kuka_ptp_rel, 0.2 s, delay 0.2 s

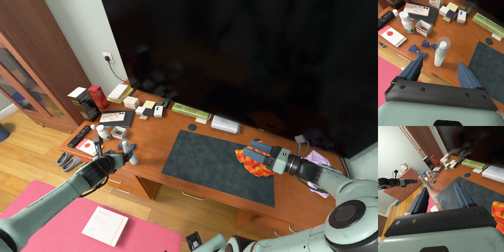R joints 37 -17 -36 130 68 82 64, 195 -386 307, 89 39 -23, 30 -89 -36, 63. L joints 16 18 36 113 94 -18 57, 473 68 209, 67 -29 -68, -39 -92 0, 85. Torso joints 285. Camera 24 -36 804, 57 -30 -76, -47 -88 0

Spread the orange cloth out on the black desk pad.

R: PTP_REL {A1 -0.48, A2 4.89, A3 0.94, A4 -1.78, A5 1.83, A6 -8.14, A7 -3.01}
R: GRIP(31.8)
L: PTP_REL {A1 -0.03, A2 0.08, A3 0.01, A4 -0.08, A5 0.04, A6 -0.07, A7 -0.06}
